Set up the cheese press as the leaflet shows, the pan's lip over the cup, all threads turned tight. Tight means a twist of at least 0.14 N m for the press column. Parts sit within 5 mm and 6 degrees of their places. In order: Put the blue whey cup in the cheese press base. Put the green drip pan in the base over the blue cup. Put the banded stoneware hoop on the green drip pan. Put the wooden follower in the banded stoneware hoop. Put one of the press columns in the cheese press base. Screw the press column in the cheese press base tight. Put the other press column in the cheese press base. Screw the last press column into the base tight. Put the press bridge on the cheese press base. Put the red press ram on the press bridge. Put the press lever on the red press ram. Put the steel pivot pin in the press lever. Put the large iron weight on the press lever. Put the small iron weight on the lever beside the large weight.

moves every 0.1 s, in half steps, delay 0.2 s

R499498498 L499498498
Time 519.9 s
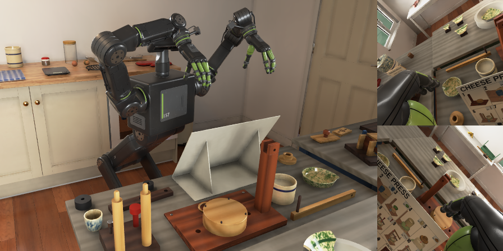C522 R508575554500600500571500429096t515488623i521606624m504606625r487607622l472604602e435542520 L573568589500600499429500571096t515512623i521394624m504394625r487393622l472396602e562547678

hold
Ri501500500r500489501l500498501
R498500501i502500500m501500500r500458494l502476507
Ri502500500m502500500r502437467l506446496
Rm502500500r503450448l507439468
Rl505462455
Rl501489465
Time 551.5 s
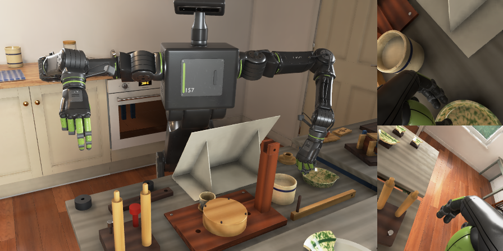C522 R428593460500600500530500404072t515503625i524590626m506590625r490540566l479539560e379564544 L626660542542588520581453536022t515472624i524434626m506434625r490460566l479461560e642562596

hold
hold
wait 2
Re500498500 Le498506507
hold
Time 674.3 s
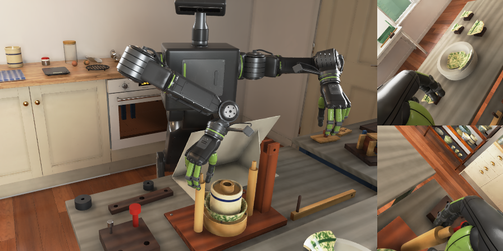C522 R510628461500600500442500419034t515523624i523571625m506572625r490540566l479539560e456543482 L609594490500600500498500600054t515488624i524419626m506418625r490460566l478461560e644562580

R496498501500396500500
R494498500500394500500
R491498499500402500500
R494498500499440498500e459490517
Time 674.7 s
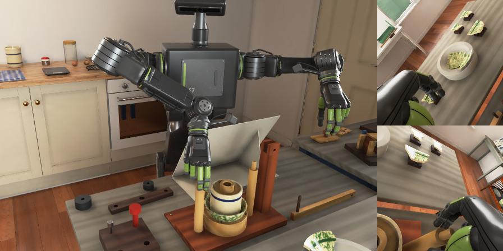C522 R510628461500600500508500400033t515523624i523571625m507571625r490540566l479539560e441541484 L609594490500600500498500600054t515488624i524419626m506418625r490460566l478461560e645562580

R498498499499480498500
hold
hold
Rt500505500i501495500m500495500
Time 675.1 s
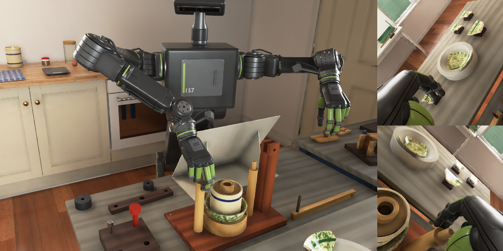C522 R509628461500600500553500415033t515523624i523571625m507571625r490540566l479539560e431539488 L609594490500600500498500600054t515488624i524419626m506418625r490460566l478461560e644562580

Ri501491500
Rt500505500i500496500m500495500
Rt500504500i500495500m500495500
Ri499498499m500498499
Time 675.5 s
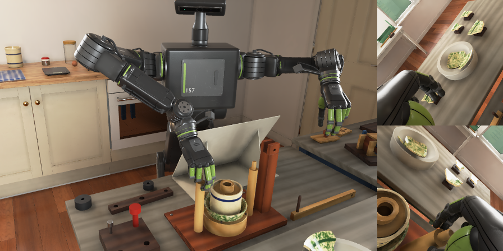C522 R509628461500600500553500415026t515526624i524566625m507567625r490540566l479539560e431539488 L610594490500600500498500600054t515488624i524419626m506418625r490460566l478461560e645562580

Rt501511497i499494498m499495497r500500498l500500498
Rt502519494i498491497m499491496r500500497l501500497
Rt502521493i499490497m499490496r500500497
R496496501498508501500i499489497m500489496r500500497l501501497
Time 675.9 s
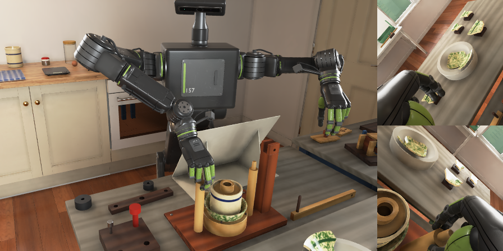C522 R509628461500600500553500415021t515529624i524563625m506565625r490540565l479539558e431539488 L609594490500600500498500600054t515488624i524419626m506418625r490460566l478461560e645562580

R499496502500546500500r500500497
R501498502500586500500i498490497r500500497l500500498
R503498503499604498500r500500497l500500498e590512474
R503498503499608498500
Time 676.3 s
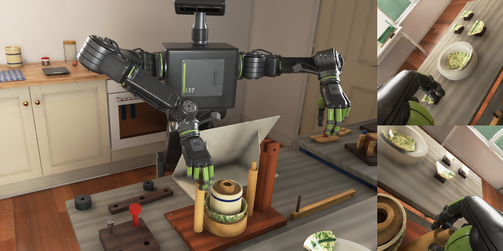C522 R509628461500600500531500405020t515529624i525562625m506565625r490540561l479540555e433540486 L609594490500600500498500600054t515488624i524419626m506418625r490460566l478461560e645562580

R504498505500608500500r500501497l500501498
R504498505500608500500
R504498505500610500500
R502498506502610499500t504519494r500501498l500501498
